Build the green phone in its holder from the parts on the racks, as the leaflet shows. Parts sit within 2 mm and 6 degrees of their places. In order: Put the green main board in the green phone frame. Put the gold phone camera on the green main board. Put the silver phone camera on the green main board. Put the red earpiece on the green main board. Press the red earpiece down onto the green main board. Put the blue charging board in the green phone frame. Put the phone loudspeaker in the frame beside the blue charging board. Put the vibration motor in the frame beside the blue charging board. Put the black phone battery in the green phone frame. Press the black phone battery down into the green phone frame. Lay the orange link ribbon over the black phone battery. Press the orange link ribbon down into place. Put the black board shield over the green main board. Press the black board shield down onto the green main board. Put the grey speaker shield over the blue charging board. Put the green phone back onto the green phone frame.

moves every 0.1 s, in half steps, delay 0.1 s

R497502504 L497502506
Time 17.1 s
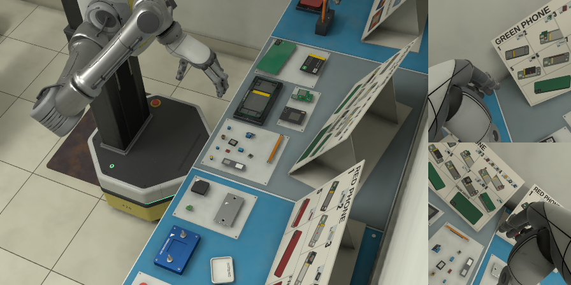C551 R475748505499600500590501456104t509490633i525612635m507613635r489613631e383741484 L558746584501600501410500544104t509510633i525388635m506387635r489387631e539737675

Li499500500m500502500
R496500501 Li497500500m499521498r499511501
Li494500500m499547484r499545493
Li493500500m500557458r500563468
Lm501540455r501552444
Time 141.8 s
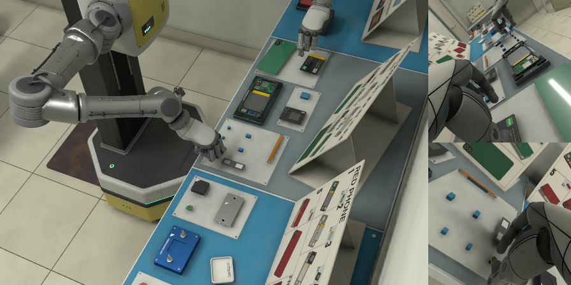C551 R475817498506600497590493456003t517536623i519565624m506547580r490544571e367737488 L555807592491598481543521588028t515480622i517418624m507453581r489457572e537782702

R498506502
R498504502
R498504502
hold
hold
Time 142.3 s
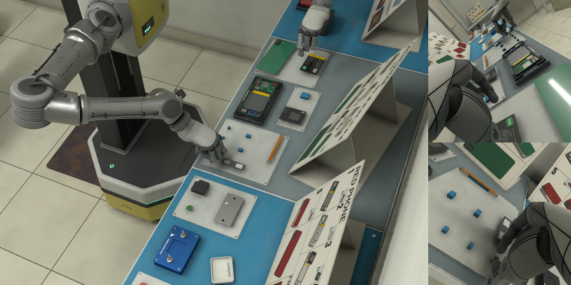C551 R476819498506600497590493456003t517536623i519565624m506547580r490544571e368737488 L555807592491598481543521588028t515480622i517418624m507453581r489457572e537782702

hold
Rt501504500i500496500
Rt501506500i500495500
Ri500494500
Rt501506500i501494500
Rt501505500i501494499
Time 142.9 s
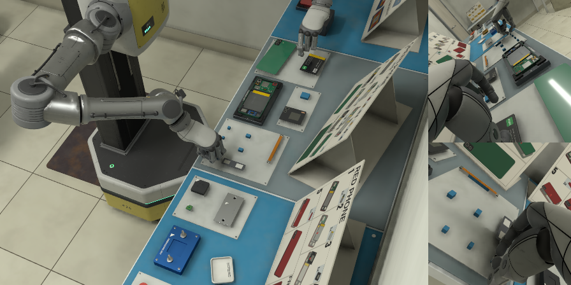C551 R476819498506600497590493456000t518542623i519560625m506547580r490544571e368737488 L555807592491598481543521588028t515480622i517418624m507453581r489457572e537782702

Rt501504498i501496497m500500499r500500499
Rt501505497i501494496m500500496r500500497
hold
Rm500500497r500500497
Rm500500497r500500497
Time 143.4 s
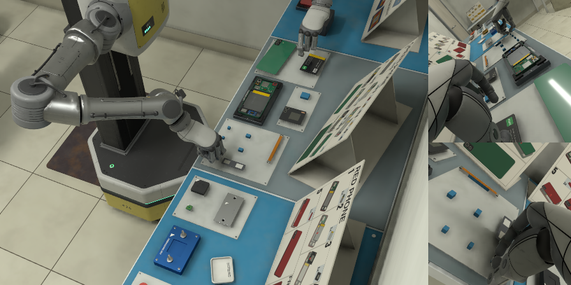C551 R476819498506600497590493456000t518542623i519560625m506547577r490544568e368737488 L555807592491598481543521588028t515480622i517418624m507453581r489457572e537782702

hold
Rm500500497r500500497
Rm500500497r500500497
R498498502
Rm500501497r500501498
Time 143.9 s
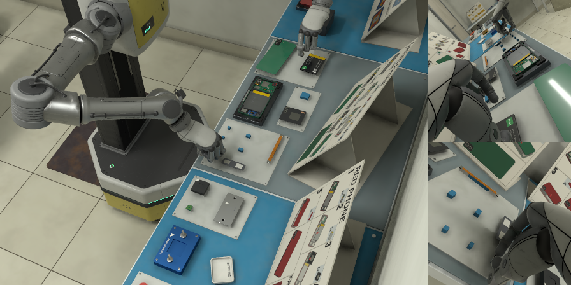C551 R476819498506600497590493456000t518542623i519560625m507547572r490544564e368737488 L555807592491598481543521588028t515480622i517418624m507453581r489457572e537782702

R497494504
R497490504
R499488504r499501499
R499484504
R499486504
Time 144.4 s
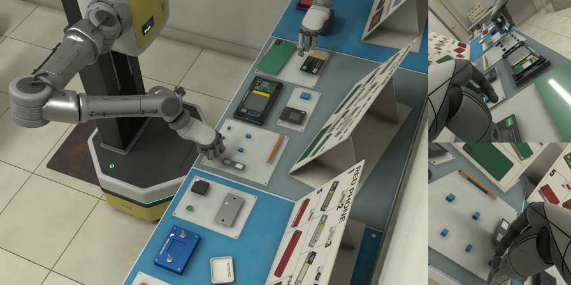C551 R476817498506600497590493456000t518542623i519560625m507548570r489545562e367737488 L555807592491598481543521588028t515480622i517418624m507453581r489457572e537782702

hold
hold
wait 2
R499494504
R501490506
R505488511
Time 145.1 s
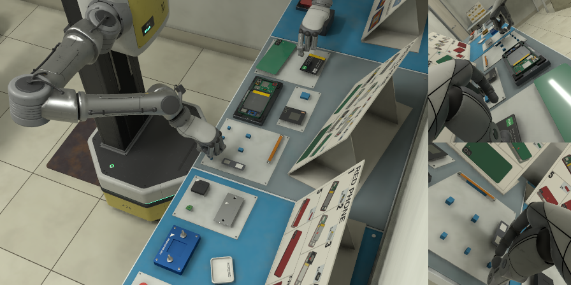C551 R476815499506600497590493456000t518542623i519560625m507548570r489546562e367736488 L555807592491598481543521588028t515480622i517418624m507453581r489457572e537782702

R510490516
R517492521498500498500
R525492526499500496500e561520480
R533494537499500494500
R540494548497500492500
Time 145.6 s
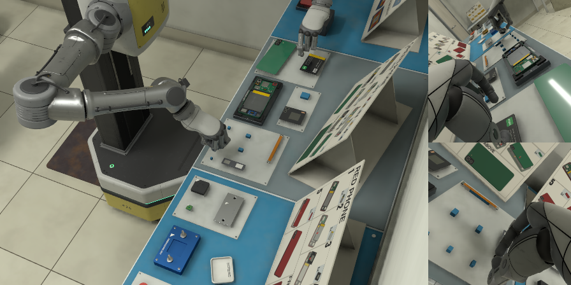C551 R480812503508600497589492456000t518542623i519560625m507548570r489546562e371737487 L555807592491598481543521588028t515480622i517418624m507453581r489457572e537782702

R543496553497500492500
R545496553497500492500
R545498553497500492500
R543500553497500492500
R543502553497500492500
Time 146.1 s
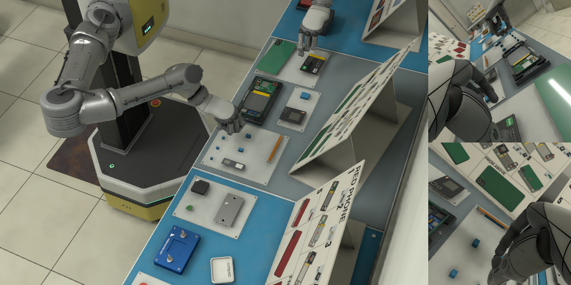C551 R493811516515599495589484456000t518542623i519560625m507548570r489546562e388743483 L555807592491598481543521588028t515480622i517418624m507453581r489457572e537782702

R545504553497500492500
R545506553497500492500
R543508551497500492500
R535508541497500493500
R526508532497500495500e561524511
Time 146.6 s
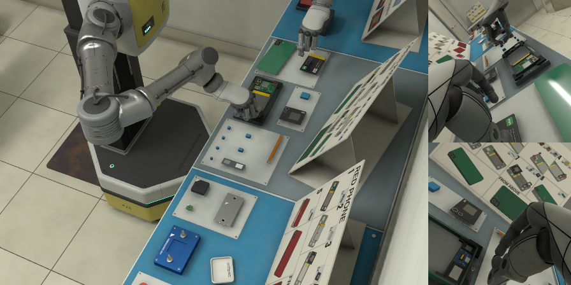C551 R506812529522597492587477457000t518542623i519560625m507548570r489546562e409751483 L555807592491598481543521588028t515480622i517418624m507453581r489457572e537782702

R519508525499498496500 Le504508472
R514508518
R506510513
R503514510
R503508505
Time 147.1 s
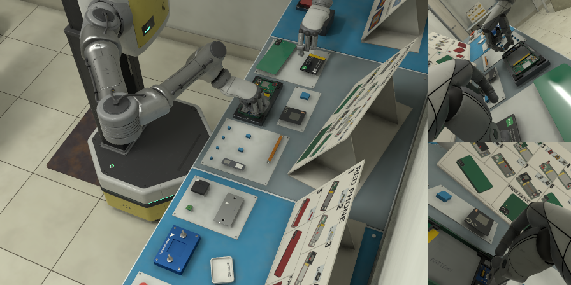C551 R511814535525596491587474458000t518542623i519560625m507548570r489546562e418753485 L555807592491598481543521588028t515480622i517418624m507453581r489457572e537782703

R499506504
hold
hold
hold
R498504502
hold
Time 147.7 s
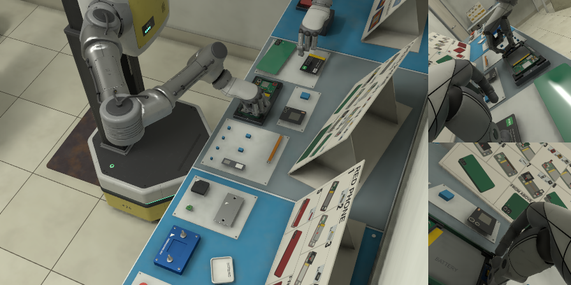C551 R512815535525596491587474458000t518542623i519560625m507548570r489546562e419754485 L555807592491598481543521588028t515480622i517418624m507453581r489457572e537782703

R497506504
R497506504
hold
hold
hold
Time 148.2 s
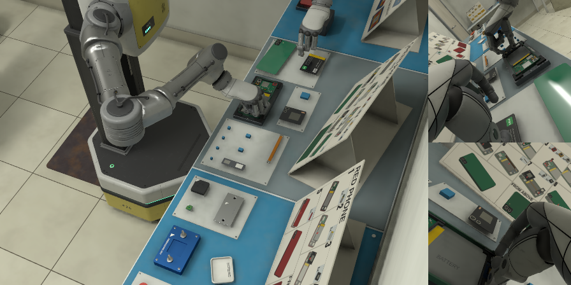C551 R512817535525596491587474458000t518542623i519560625m507548570r489546562e419755485 L555807592491598481543521588028t515480622i517418624m507453581r489457572e537782703

R497502504
R497504504
hold
hold
hold
hold
R498502502
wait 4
R500502502
hold
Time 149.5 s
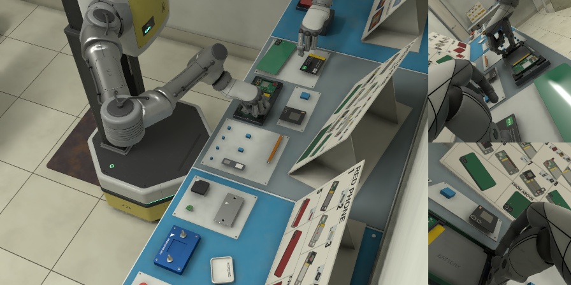C551 R512817535525596491587474458000t518542623i519560625m507548570r489546562e419755485 L555807592491598481543521588028t515480622i517418624m507453581r489457572e537782703

hold
hold
Rt501503499i500498499
Rt500499500i500499500
Ri500501500
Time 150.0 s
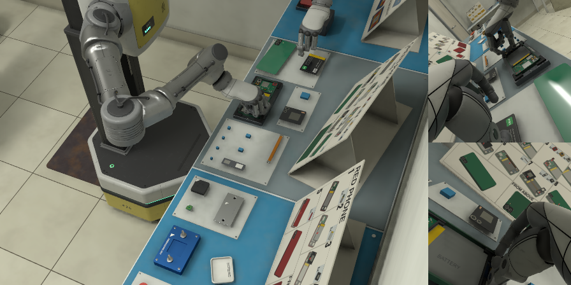C551 R512817535525596491587474458000t518542623i519560625m507548570r489546562e420755485 L555807592491598481543521588028t515480622i517418624m507453581r489457572e537782703

hold
Rt500498500i500502500
Ri500502500
Rt500496500i500503500
hold
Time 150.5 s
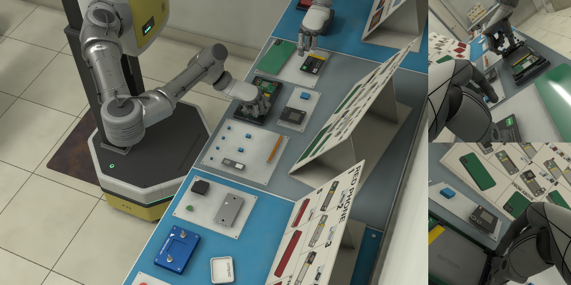C551 R512817535525596491587474458000t518541623i519562624m507548570r489546562e420755485 L555807592491598481543521588028t515480622i517418624m507453581r489457572e537782703

Rt499496500
hold
Rt499496501
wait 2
R495498503
R495494503502500502500
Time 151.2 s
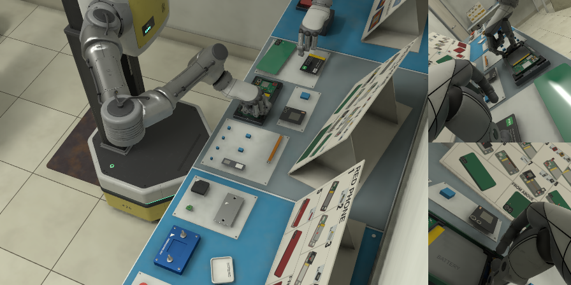C551 R512817535525596491587474458002t518538622i519564625m507548570r489546562e420755485 L555807592491598481543521588028t515480622i517418624m507453581r489457572e537782703

R498494502505500511500
R497494504509500520500t500501500i500499500m500499503r500499502
R493494505513500524500t501502500m500499506r500499505
R491496505512500526500t501503499i500499499m500500507r501498507
R491500505512500526500m500500503r501499506
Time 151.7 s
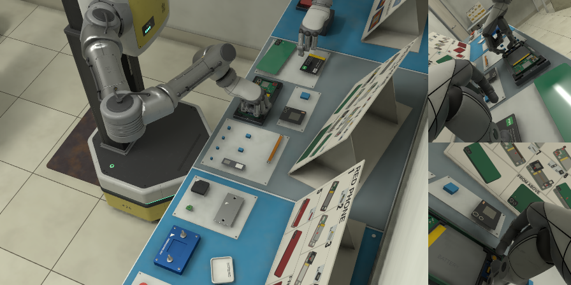C551 R510816536510599499589490456002t517537623i519563625m507547574r489544565e420752485 L555807592491598481543521588028t515480622i517418624m507453581r489457572e537782703

R491504505513500524500m500500502r500499504
R493508505510498518500m500500502
R495508503505498509500r500500502
R498508502m500500502
R498506502m500500502
